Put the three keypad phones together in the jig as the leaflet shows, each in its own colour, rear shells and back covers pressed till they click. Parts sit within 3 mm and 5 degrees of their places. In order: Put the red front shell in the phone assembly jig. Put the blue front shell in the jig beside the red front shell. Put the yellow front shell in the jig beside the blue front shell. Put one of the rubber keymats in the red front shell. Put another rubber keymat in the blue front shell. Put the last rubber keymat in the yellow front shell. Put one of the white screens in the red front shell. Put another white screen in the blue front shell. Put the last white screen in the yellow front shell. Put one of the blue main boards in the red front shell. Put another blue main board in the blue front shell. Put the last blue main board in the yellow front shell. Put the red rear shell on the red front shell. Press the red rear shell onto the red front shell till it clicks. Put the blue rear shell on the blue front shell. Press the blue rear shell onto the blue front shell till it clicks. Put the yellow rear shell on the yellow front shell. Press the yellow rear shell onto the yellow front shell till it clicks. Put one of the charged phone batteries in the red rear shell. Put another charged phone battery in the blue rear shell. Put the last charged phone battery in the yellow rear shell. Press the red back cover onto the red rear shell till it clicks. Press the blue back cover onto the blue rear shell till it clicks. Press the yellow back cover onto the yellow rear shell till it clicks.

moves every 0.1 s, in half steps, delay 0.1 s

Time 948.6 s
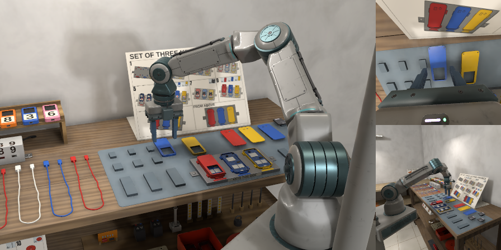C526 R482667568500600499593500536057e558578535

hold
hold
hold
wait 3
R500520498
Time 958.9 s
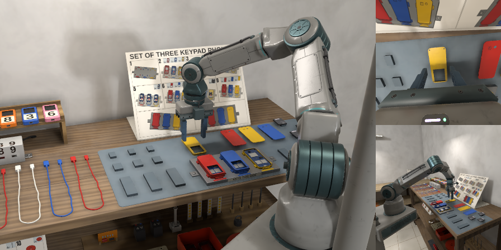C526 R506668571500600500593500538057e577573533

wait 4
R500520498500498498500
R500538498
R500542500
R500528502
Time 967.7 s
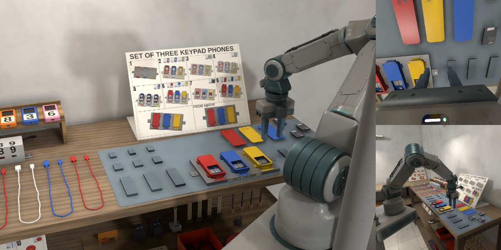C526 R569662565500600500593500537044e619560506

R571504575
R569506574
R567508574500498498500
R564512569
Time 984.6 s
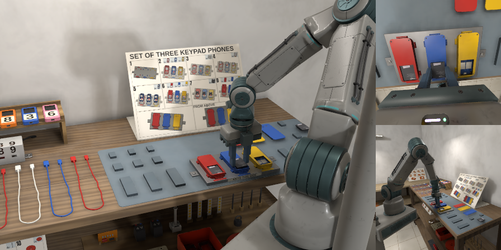C526 R540668535503600507593495538033e598549509

R497504493496500501500
R498502498491500504500
R500502500489500504500
R500502500491500504500
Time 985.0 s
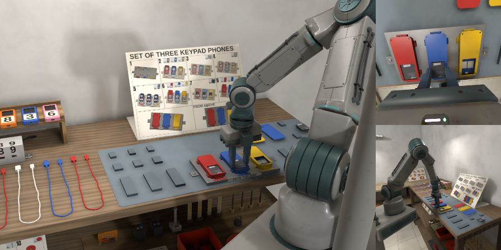C526 R539669534501600503593498538033e599550509

hold
hold
hold
R500500500500500500508
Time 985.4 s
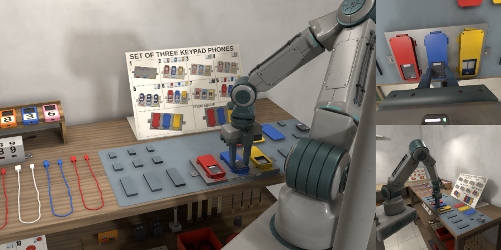C526 R539669534500600500593500537033e602552510

hold
hold
hold
R500486500
R501470504
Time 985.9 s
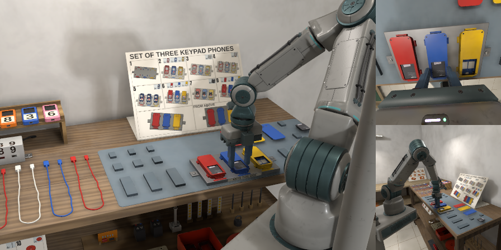C526 R539669534500600500593500538041e602552510

R518466522
R537472542
R558482562
R567488574
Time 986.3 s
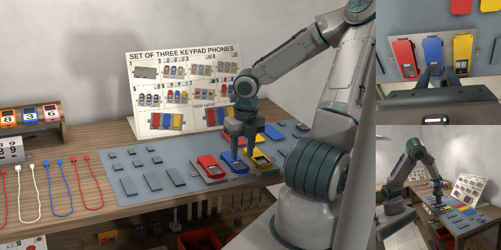C526 R543663538500600500593500538041e605551507

R573492579
R572494583
R572498581
R574500581500500498500
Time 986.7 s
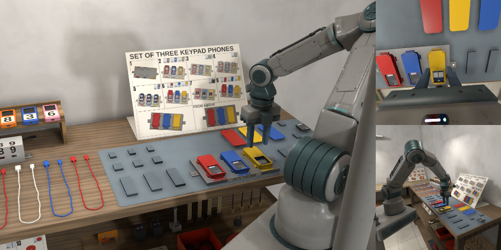C526 R554662551499600500593501538041e614556506

R574500581
R572500581
R572502581
R572504581
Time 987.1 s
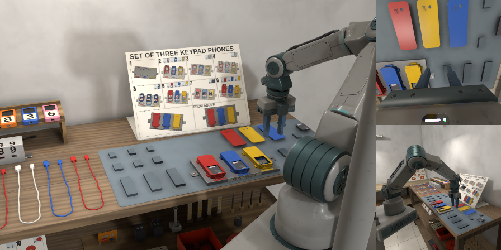C526 R569661568500600500593500538041e620563508

R572506581
R570506580
R572508581
R570508580
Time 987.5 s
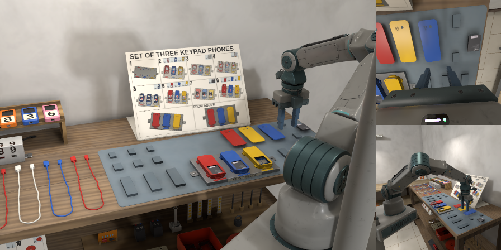C526 R585662587500600500593500538041e623572513

R565510575
R561512566500502498500
R547512554
R535510539
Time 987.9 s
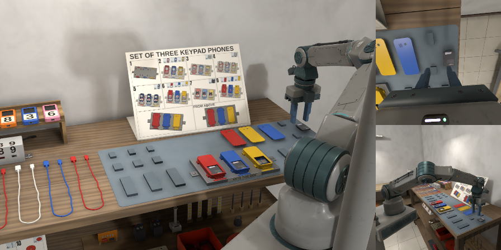C526 R599664602500600500593500537041e622583520

R518508522
R506508509
R500506502
hold
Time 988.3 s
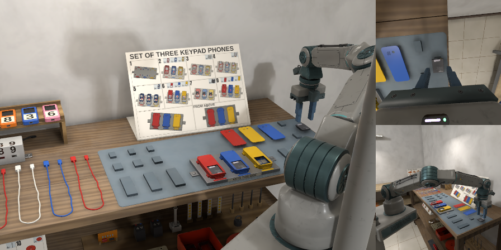C526 R603666607500600500593500537041e621588523

hold
hold
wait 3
R498516500
R498532500
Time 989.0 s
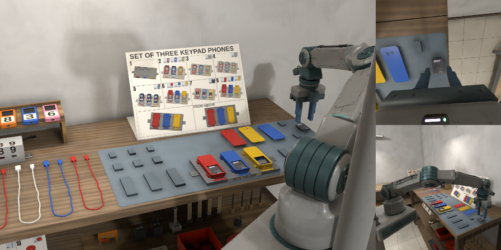C526 R603667607500600500593500537041e621588523

R498536498
R500524500
hold
R500504500
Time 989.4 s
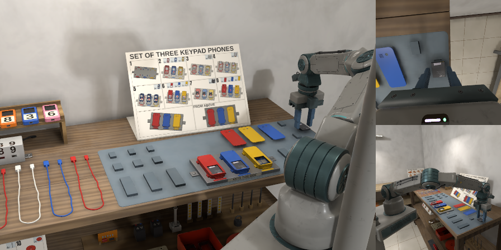C526 R603673607500600500593500537041e621590524

hold
R500500500500500500490
hold
hold
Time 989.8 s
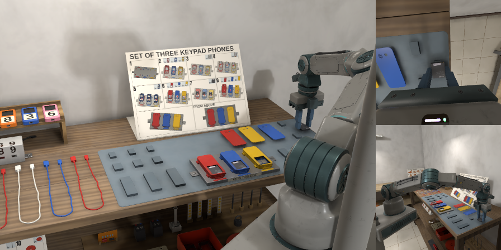C526 R603673607500600500593500537033e621591524

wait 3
R500484500
R497468495
R486456479
R469456458502500500500
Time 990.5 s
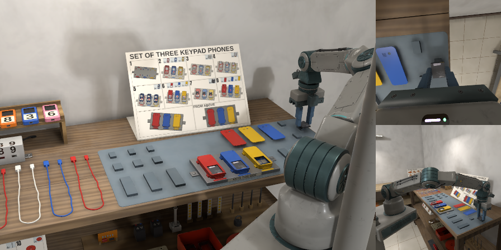C526 R603669607500600500593500537033e621589524

R453464434
R443472416502500498500
R434482408502500498500
R430488405
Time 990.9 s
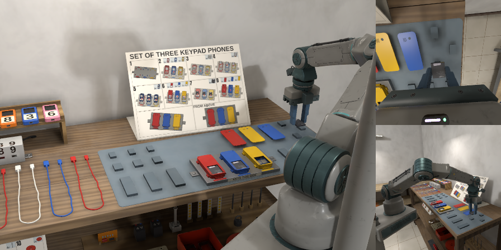C526 R593662593501600502593498537033e624578516

R431494403502500500500
R433496404502500500500
R433498404502500500500
R430500405502500500500
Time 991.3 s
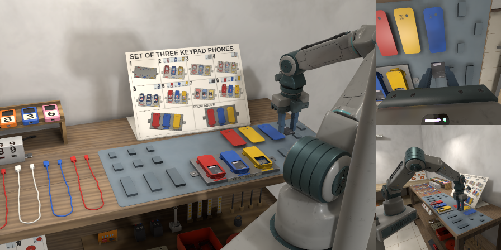C526 R580661574502600504593497537033e624565507

R430504405502500500500
R432508406502500498500
R437510413
R442512422502500500500
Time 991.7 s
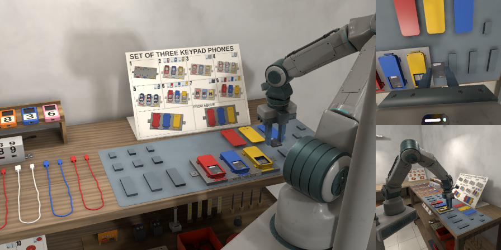C526 R566662554503600506593495537033e619555501

R455514437
R466512453
R481512474500500500500
R494510491
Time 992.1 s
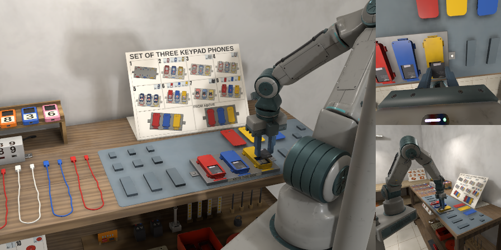C526 R558665543503600507593495536033e612550500

hold
hold
hold
hold
hold
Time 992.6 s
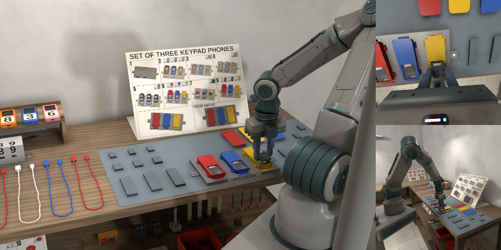C526 R558666542503600507593495536033e612550501

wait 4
R498506500
R498512500
R500516500
R500512500
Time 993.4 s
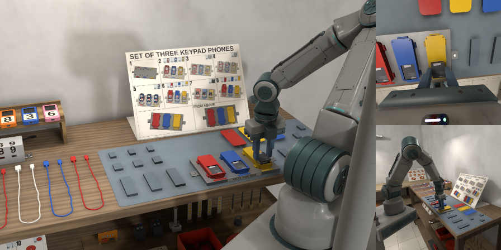C526 R558667542503600507593495536033e611550501

R499508496
R496504491
R496504491496500501500
R497504493491500504500
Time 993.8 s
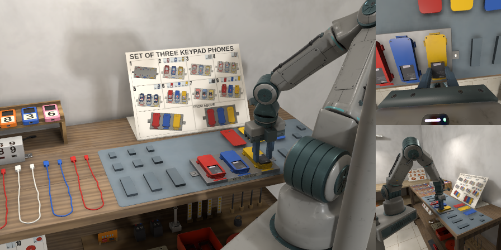C526 R557669541503600507593495536033e611551502

R500502498489500506500
R500502498491500504500
hold
hold
